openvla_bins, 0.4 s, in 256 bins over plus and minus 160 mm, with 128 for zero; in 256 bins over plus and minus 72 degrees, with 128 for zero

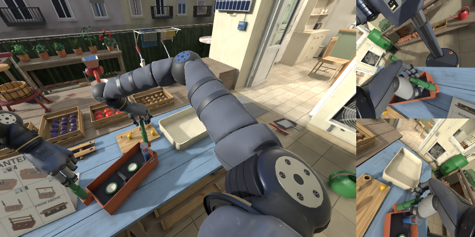R -177 19 653, 0 77 64, 90 -28 33, 26, tips 15 26 124, 24 67 125, 6 67 125, -10 41 65, -22 40 58. L -369 197 441, 0 76 65, -93 -24 27, 26, tips 15 -27 124, 24 -67 125, 6 -68 125, -10 -41 65, -22 -40 59. Base. Head -46 40. Camera 681, 0 -76 -65

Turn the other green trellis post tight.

129 129 128 128 69 79 69 128 128 128 128 128 128 128 128 128 128 127 128 128 127 129 128 128 127 128 73 81 69 128 128 128 128 128 128 128 128 128 128 128 128 128 129 129 128 128 128 128 128
